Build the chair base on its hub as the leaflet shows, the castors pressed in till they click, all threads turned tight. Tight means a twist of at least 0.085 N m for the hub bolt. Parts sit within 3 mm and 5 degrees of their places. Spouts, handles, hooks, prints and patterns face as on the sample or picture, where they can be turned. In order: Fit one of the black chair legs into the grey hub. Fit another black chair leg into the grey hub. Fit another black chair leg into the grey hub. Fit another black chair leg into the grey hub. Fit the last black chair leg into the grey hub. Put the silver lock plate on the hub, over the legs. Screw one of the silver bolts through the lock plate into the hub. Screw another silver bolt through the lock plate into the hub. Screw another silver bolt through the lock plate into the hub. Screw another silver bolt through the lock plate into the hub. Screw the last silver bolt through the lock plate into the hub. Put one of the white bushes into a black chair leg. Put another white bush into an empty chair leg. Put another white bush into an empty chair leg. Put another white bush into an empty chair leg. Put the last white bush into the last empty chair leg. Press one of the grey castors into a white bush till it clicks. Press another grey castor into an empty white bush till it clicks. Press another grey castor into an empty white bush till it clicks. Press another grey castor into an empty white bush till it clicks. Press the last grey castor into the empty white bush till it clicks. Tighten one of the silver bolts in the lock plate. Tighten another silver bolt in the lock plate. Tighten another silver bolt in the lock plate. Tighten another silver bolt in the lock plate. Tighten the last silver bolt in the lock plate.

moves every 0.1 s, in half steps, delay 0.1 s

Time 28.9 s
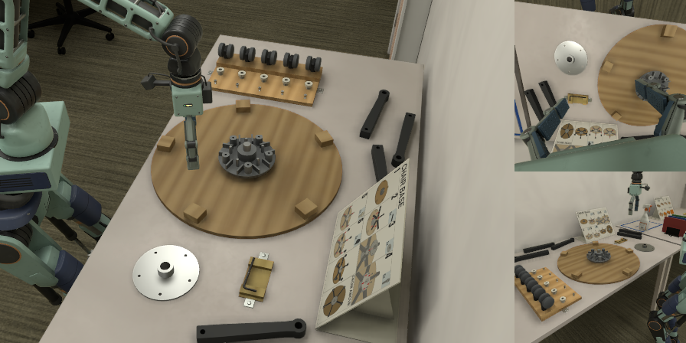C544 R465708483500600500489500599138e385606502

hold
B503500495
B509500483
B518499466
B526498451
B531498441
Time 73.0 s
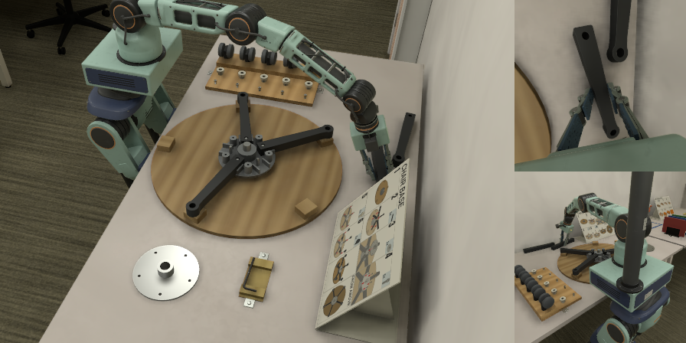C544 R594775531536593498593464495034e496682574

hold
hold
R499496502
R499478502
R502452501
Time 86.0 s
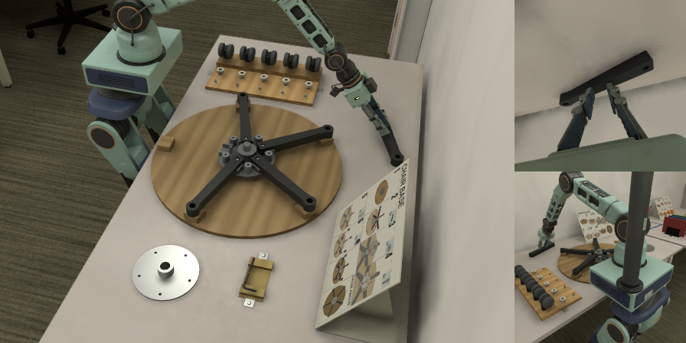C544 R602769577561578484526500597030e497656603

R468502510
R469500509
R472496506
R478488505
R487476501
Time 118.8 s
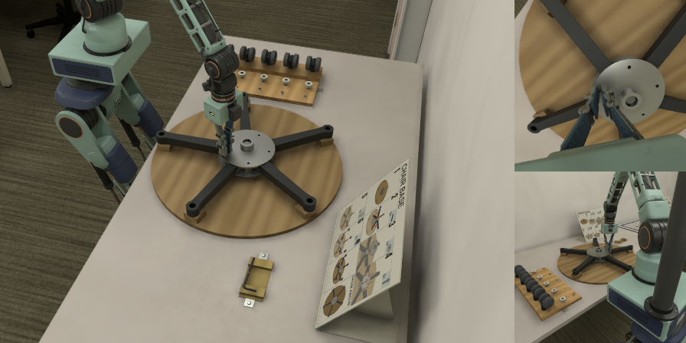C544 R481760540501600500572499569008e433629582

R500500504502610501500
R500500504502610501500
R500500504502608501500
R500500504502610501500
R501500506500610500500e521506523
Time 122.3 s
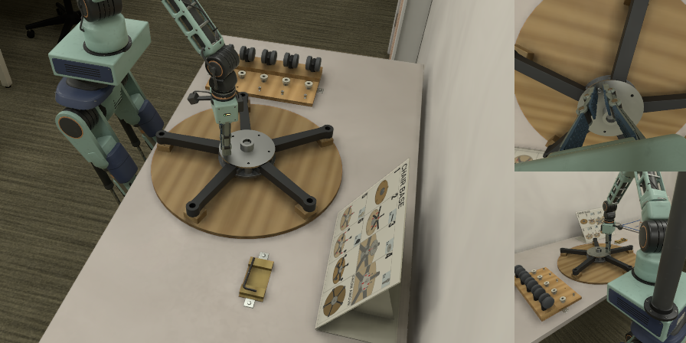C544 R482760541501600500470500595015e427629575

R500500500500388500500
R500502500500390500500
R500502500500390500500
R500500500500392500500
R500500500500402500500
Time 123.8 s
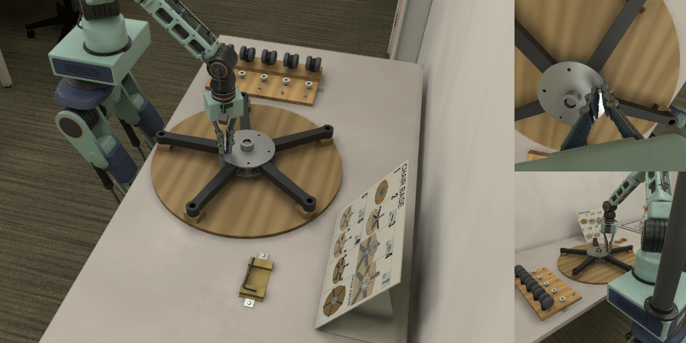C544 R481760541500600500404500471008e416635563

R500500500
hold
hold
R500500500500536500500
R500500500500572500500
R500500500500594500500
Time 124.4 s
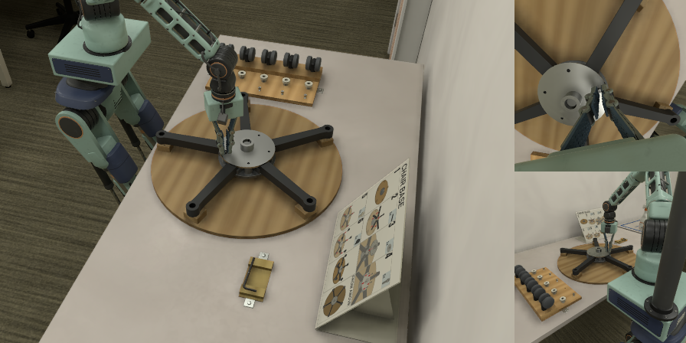C544 R481760541501600500402501481008e417634564

R500500500500606500500
R500500500500610500500
R499500502500610500500
R499500502500610500500
R499500502502610501500
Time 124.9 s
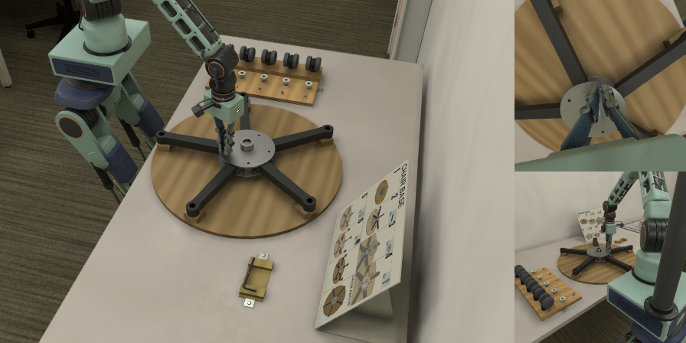C544 R481760540501600500430501571008e423630571

R499500502502610501500
R499500502500610500500
R499500502500610500500
R499500502502610501500
R498500503502610501500e521498523
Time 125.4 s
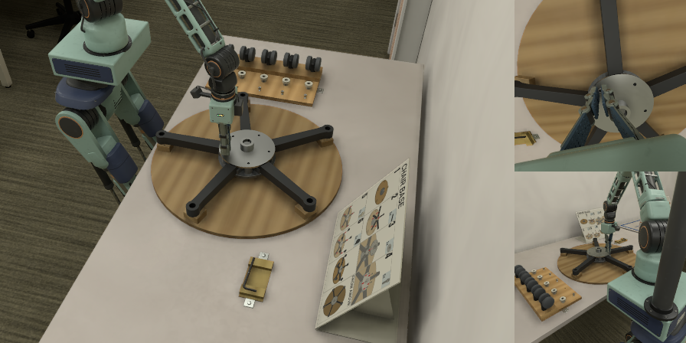C544 R481760540501600500526500597008e430629579

R500500504502612501500
R500500504502610501500
R500500504502610501500
R500500504502610501500
R500500504502608501500
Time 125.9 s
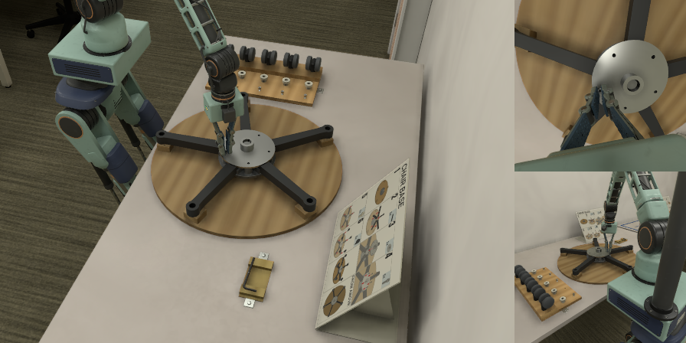C544 R481760540501600500597499525008e437629586

R501500506502608501500
R501500506502610501500
R501500506500610500500
R501500506500610500500
R502500504502612501500
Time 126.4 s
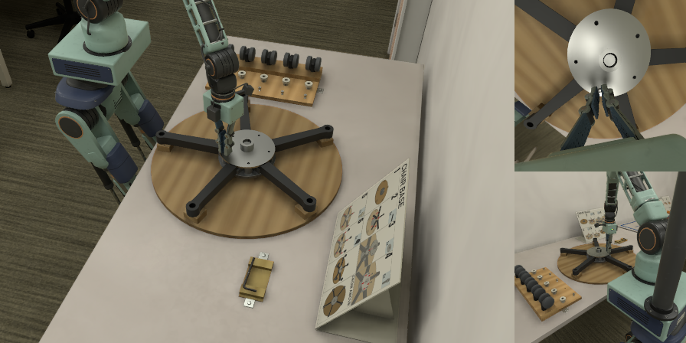C544 R481760540501600499571499430008e444630594

R502500504502608501500
R502500504501598498500
R502500504500582500510
R502500504502548501508
hold
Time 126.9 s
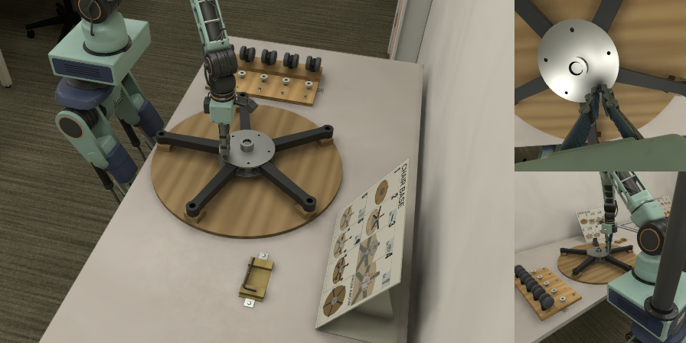C544 R481760540501600500484500401010e451633601

R498500499500502500500
R500500500500494500500
R500500500500464500500
R500502500500430500500
R500500500500406500500
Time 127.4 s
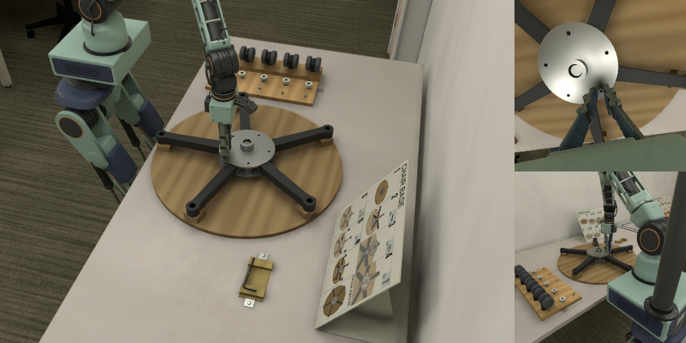C544 R481760541500600500488500401016e451633601

R500500500500396500500
R498500499498390499500e467486465
R498500499501390498500
R500500500500390500500
R502500501500388500500
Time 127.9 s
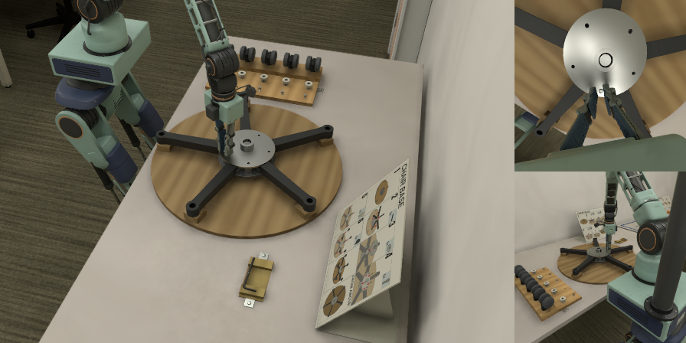C544 R481760541501600500575500434016e443630593

R499500502500390500500
R498500499500390500500
R500500500500390500500
R501500498500390500500
R500500500500390500500
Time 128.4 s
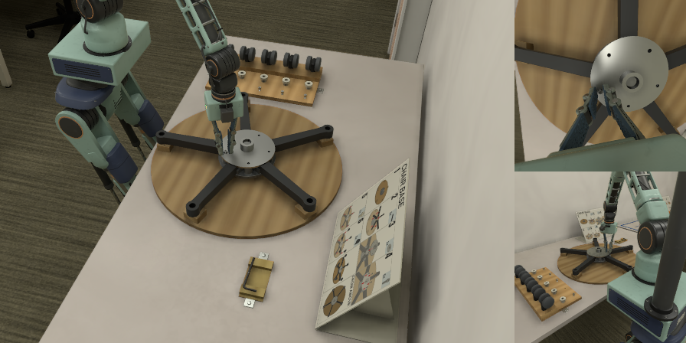C544 R481760541500600500595500532016e437629586

R500500500500390500500
R500500500500390500500
R500500500500390500500
R500500500500390500500
R500500500500390500500
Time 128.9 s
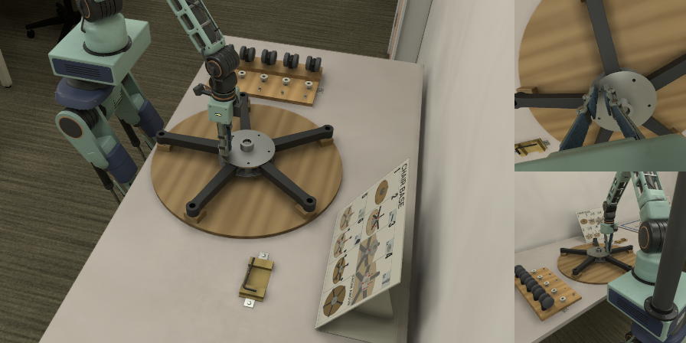C544 R481760541501600499519500598016e430629578

R498502499500392500500
R498502499502390501500
R500500500500390500500
R500500500500388500500
R499500502500390500500e469514467
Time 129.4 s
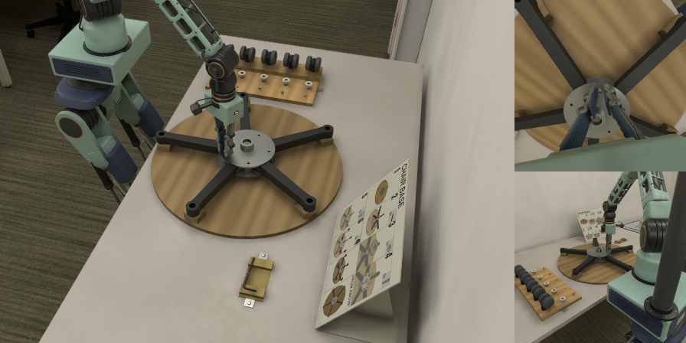C544 R481760540501600500425501566016e423631571

R500500500500392500500
R501500498500400500500
R500500500500416500500
R500500500500450500500
hold
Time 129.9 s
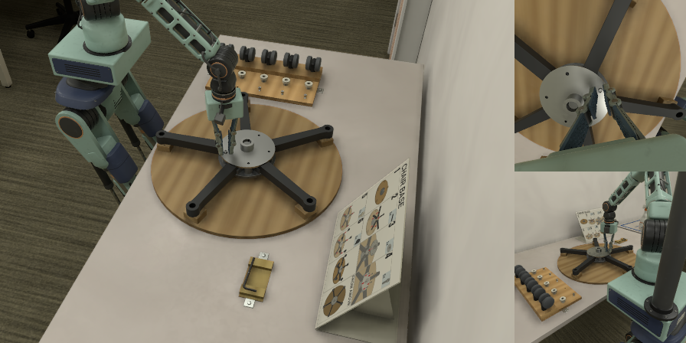C544 R482760541501600500403500477016e416635563

hold
R500500500500502500484
hold
hold
hold
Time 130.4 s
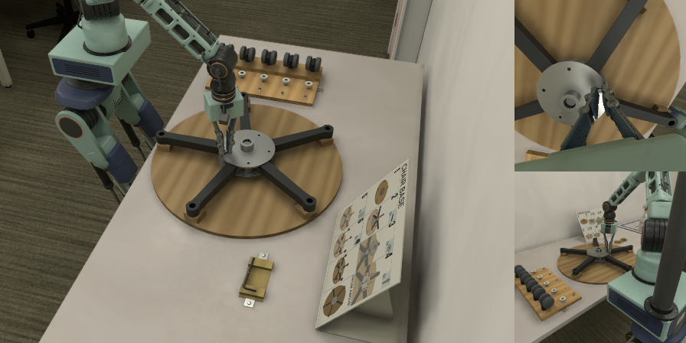C544 R481760541500600500405500470009e416635563

hold
hold
hold
hold
R500500500501534498500
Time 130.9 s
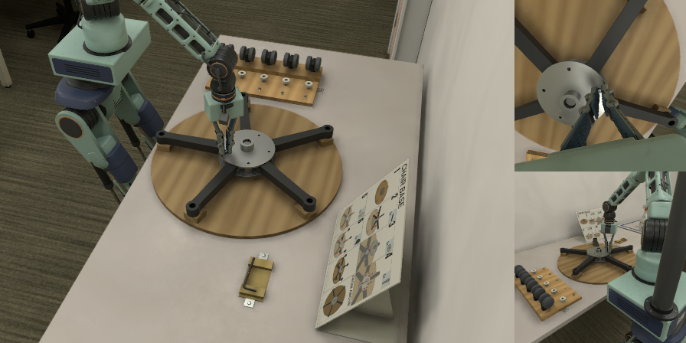C544 R481760541500600500405500470008e416635563

R500500500501570498500
R500500500500594500500
R500500500501606503500
R500500500502610501500
R499500502500608500500
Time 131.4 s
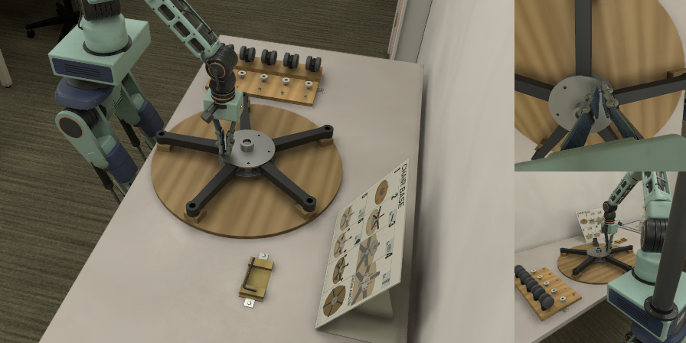C544 R481760541501600500406501535008e420632567

R499500502500608500500
R499500502499612502500
R499500502501610503500
R499500502502610501500
R499500502502610501500
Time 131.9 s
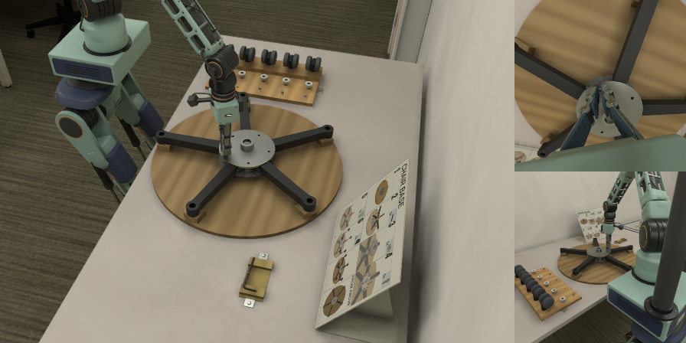C544 R482760540501600500483500598008e427629575

R498500503500610500500
R498500503502610501500
R500500504502610501500
R500500504502610501500
R500500504502608501500
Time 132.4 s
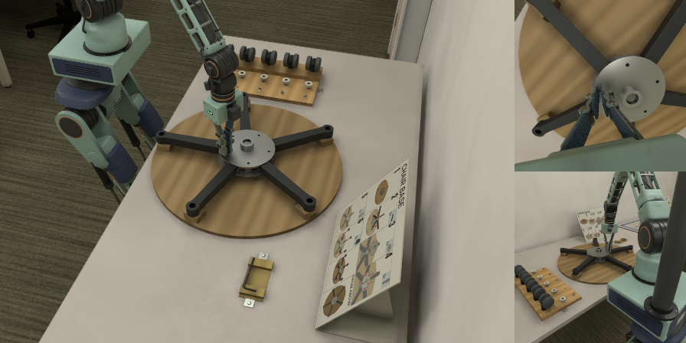C544 R481760540501600500577499564008e434628583

R500500504502610501500e523504524
R500500504502610501500
R501500506502610501500
R501500506502610501500
R501500506502610501500
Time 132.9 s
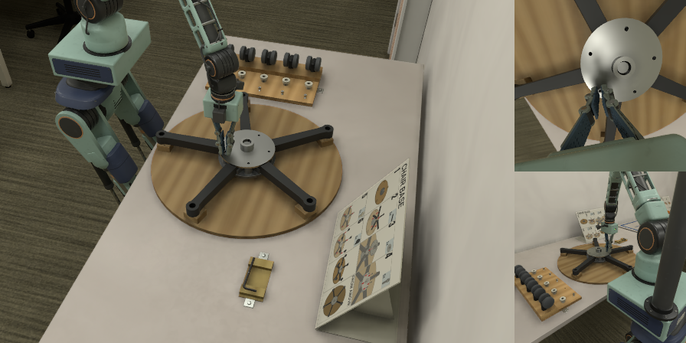C544 R481760540501600499594499466008e441629590

R502500504502610501500
R502500504502610501500
R502500504500610500500
R502500504500598500500
R502500504500582500510
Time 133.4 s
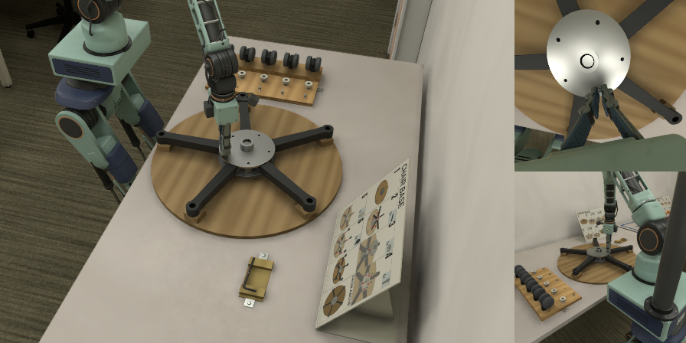C544 R481760540501600500518500402008e448632598

R502500504500548500508
R502500504502518501500
hold
R500502500500492500500
R500502500500462500500
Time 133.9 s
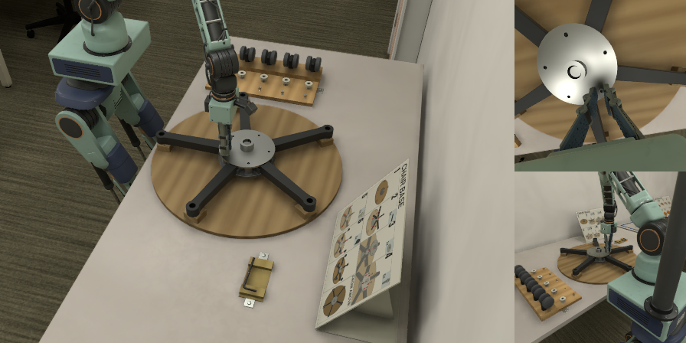C544 R481760541500600500478500403016e451634601

R500500500500430500500
R498500499500406500500
R498500499500396500500
R500500500501390498500
R500500500501390498500
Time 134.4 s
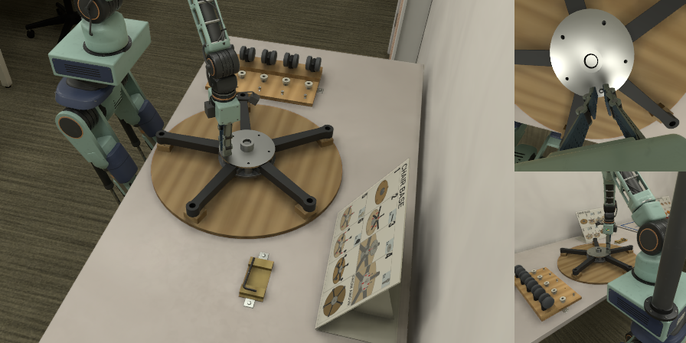C544 R481760541500600500544500410016e447632596

R500500500500390500500
R500500500498390499500
R500498500498388499500e469492467
R498500499500390500500
R501500498500390500500
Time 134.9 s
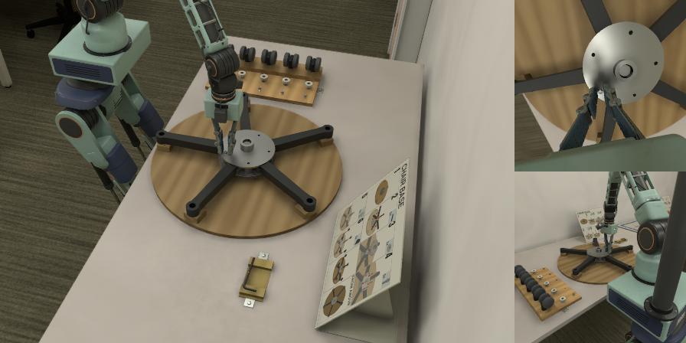C544 R481760541501600500600499493016e439629589

R500500500500390500500
R500500500500390500500
R500500500500390500500
R500500500500390500500
R499500502500390500500
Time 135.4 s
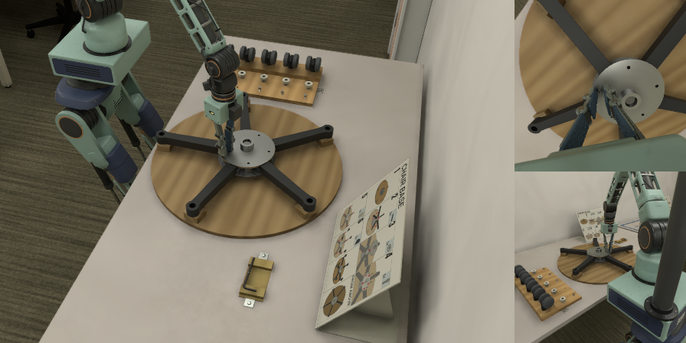C544 R482760541501600500557500582016e433629581

R498500499500388500500
R500502500500388500500
R500502500500390500500
R500500500500392500500
R500498500500390500500
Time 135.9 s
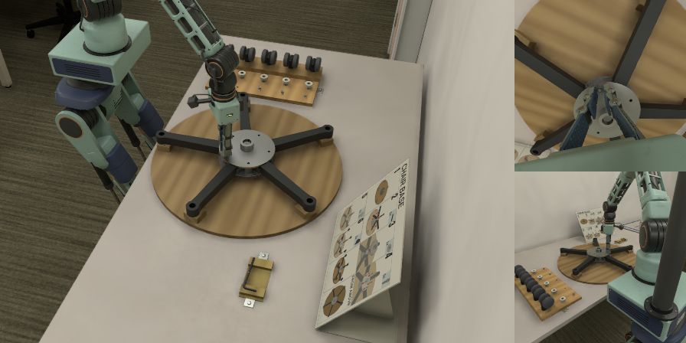C544 R481760541501600500456501590016e426630573

R500500500500388500500
R500502500500390500500
R498500499500392500500
R500500500500402500500e471516470
R500500500500416500500
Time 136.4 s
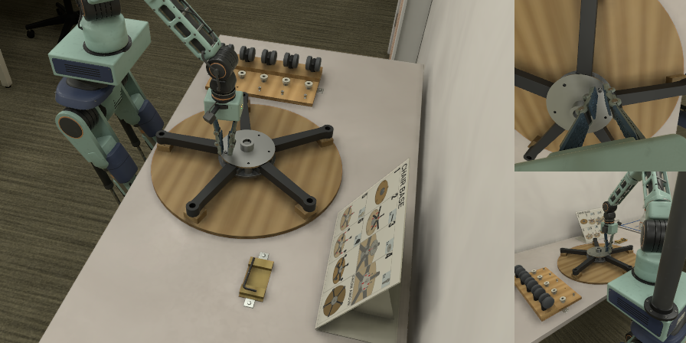C544 R481760541501600500400501508016e419633566

R501500498500450500500
R500500500
hold
R500500500500500500484
hold
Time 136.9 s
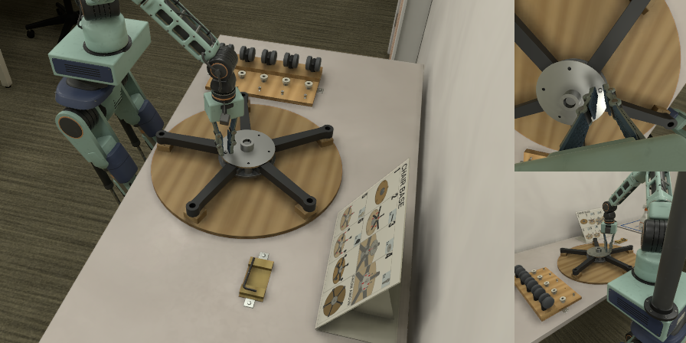C544 R481760541500600500405500468016e416635562

hold
hold
hold
hold
hold
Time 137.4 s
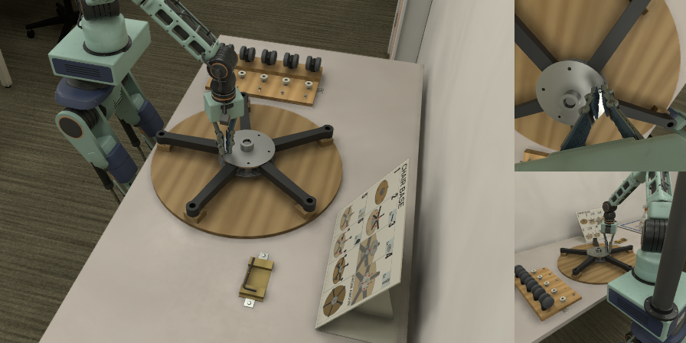C544 R481760541500600500405500468008e416635562

hold
R500500500500536500500
R500500500500572500500
R499500502500594500500
R499500502500604500500
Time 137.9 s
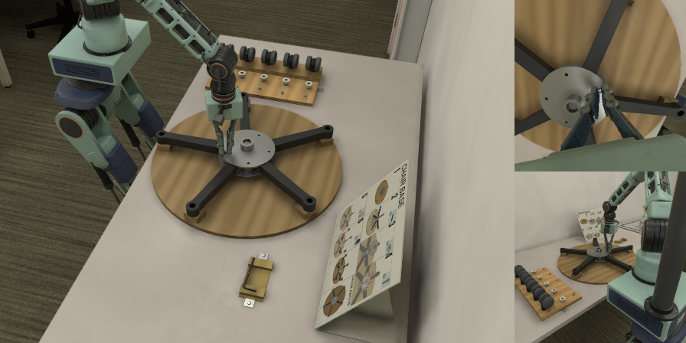C544 R481760541501600500400501494008e417634564

R499500502500608500500
R499500502500610500500
R499500502500612500500
R499500502502610501500
R499500502502610501500
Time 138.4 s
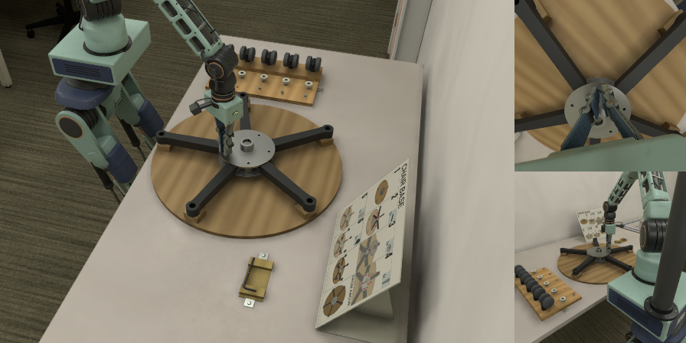C544 R481760540501600500443501582008e424630572

R499500502502610501500
R501500503502612501500
R501500503502610501500
R501500503501608503500
R501500503501610503500
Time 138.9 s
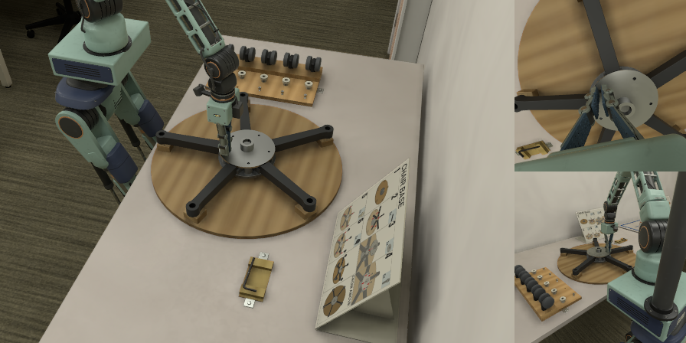C544 R481760540501600500543499590008e431629580

R500500504500610500500
R500500504500610500500
R500500504502610501500
R501500503502610501500
R500500504502610501500
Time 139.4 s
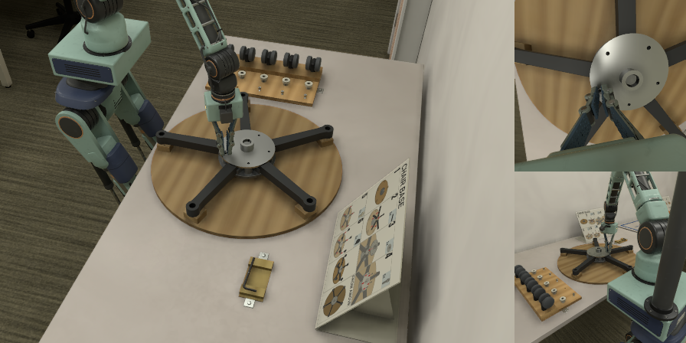C544 R481760540501600500600499509008e439629587

R501500506502612501500
R502500504502610501500e521506523
R502500504502610501500
R502500504500610500500
R502500504500608500500
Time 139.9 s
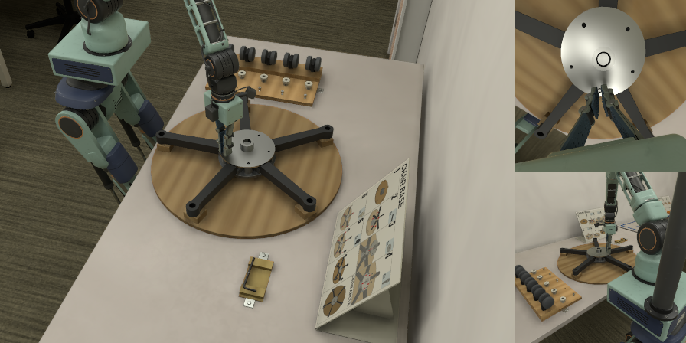C544 R481760540501600500557500418008e445631594

R502500504502598501500
R502500504502582501510
R502500504500548500508
R502500504500516500500
hold
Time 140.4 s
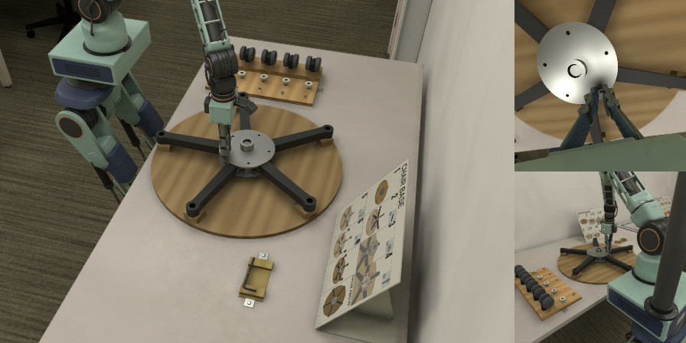C544 R482760541501600500481500402016e451633601

R498500499500494500500
R498500499500462500500
R500500500500430500500
R500500500500408500500
R500502500500394500500
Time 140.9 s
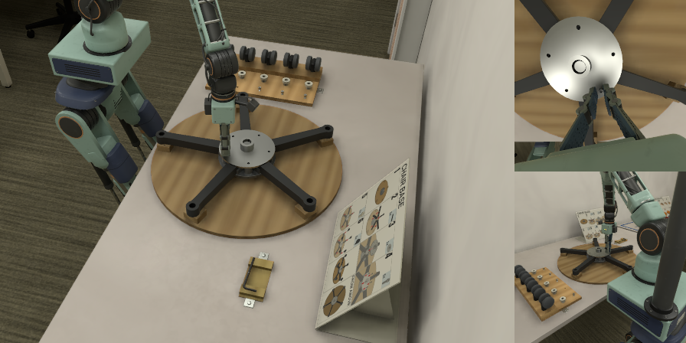C544 R481760541501600500507500400016e449632599

R500500500500390500500
R500500500500388500500
R500500500500390500500
R500500500500390500500
R498500499500388500500
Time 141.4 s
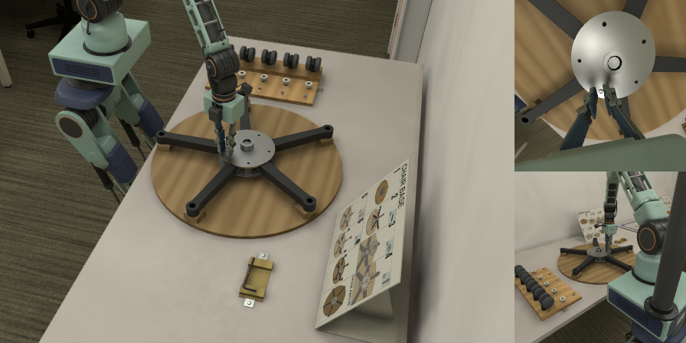C544 R481760541500600500589500454016e443630591

R498500499501390498500
R500500500501390498500
R500500500500390500500
R500500500500392500500
R500500500500390500500
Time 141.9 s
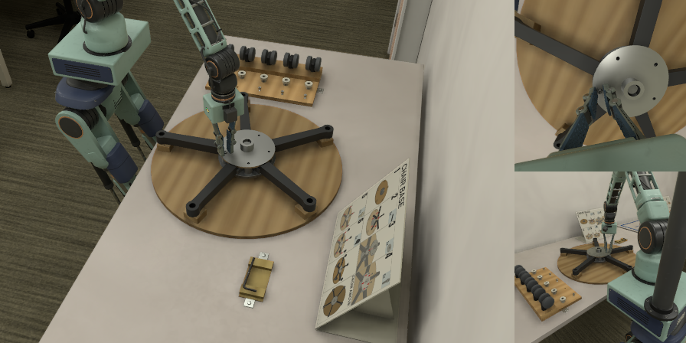C544 R481760541501600500584499554016e435629584

R500500500500390500500
R500500500500390500500
R500500500500390500500e469506467
R500500500500390500500
R498500499500390500500
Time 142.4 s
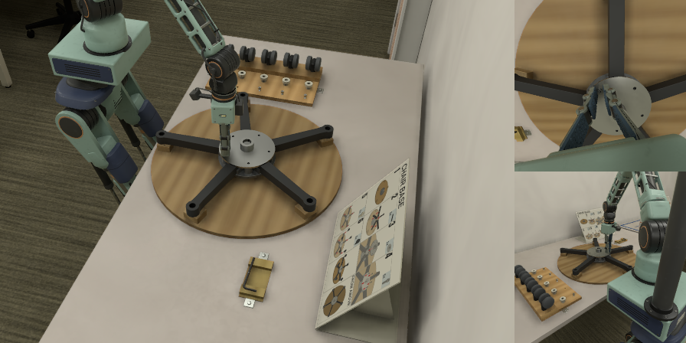C544 R481760541500600500495500600016e428630576

R500500500500390500500
R500502500501392498500
R500502500501390498500
R498500499500388500500
R500500500500392500500
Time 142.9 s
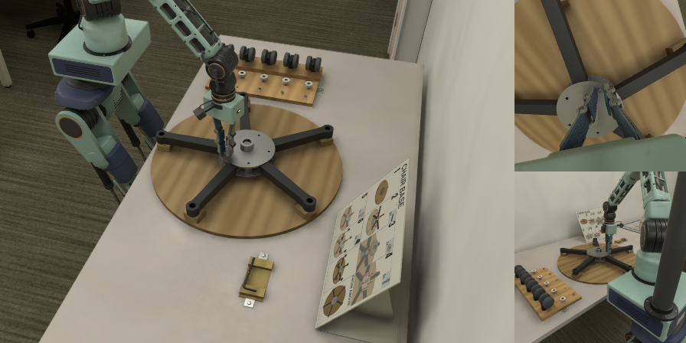C544 R481760541501600500411501546016e421632568

R500500500500402500500
R500500500500418500500
R502500501500450500500
hold
R500500500
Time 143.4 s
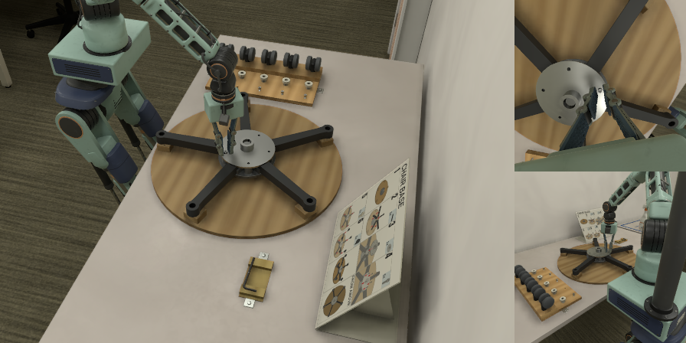C544 R481760541500600500405500467016e416635562

R500500500500500500484
hold
R500500500
hold
hold
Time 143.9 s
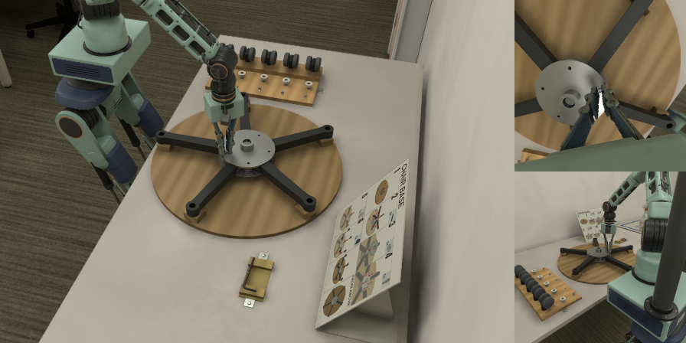C544 R481760541500600500406500466008e416635562

hold
hold
hold
R500500500500536500500
R500500500500572500500
